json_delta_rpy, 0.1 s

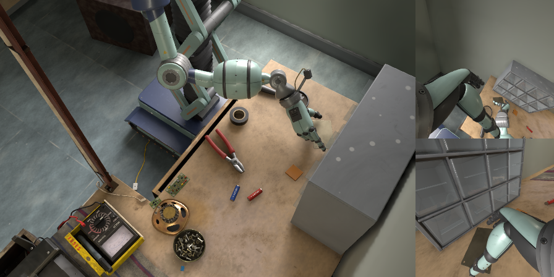R 657 -179 20, 56 38 -74, 56 -83 0, 71, tips 15 -12 123, 15 105 124, 7 43 74, -10 40 66. L 413 4 411, 29 -71 -64, -75 -58 31, 96, tips 15 12 123, 21 -106 124, 4 -106 125, -13 -107 122. Camera 781 -870 1127, -32 37 -87, 81 59 -4

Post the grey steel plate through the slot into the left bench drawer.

{"right": {"position": {"x": 0.7, "y": 0.8, "z": -4.5}}}
